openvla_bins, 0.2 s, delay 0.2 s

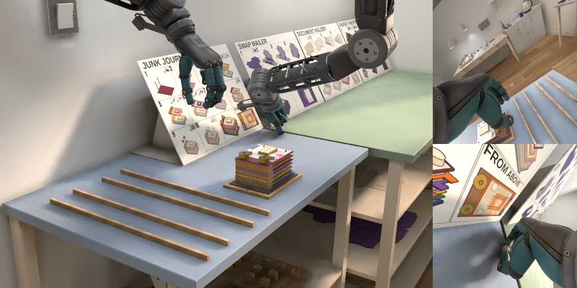R 208 -33 1671, 44 86 27, 5 -32 95, 5, tips 17 32 107, 18 60 108, 6 43 74, -10 40 66. L -35 -93 1111, -1 95 31, -82 -18 54, 33, tips 15 -23 124, 24 -71 125, 6 -71 125, -10 -40 66. Base. Camera 496, 0 -95 -32

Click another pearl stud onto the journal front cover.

126 123 126 128 127 130 1 128 129 128 128 127 128 128 128 128 128 128 127 128 128 128 128 128 128 88 128 128 128 128 128 128 128 128 128 128 128 128 128 128 128
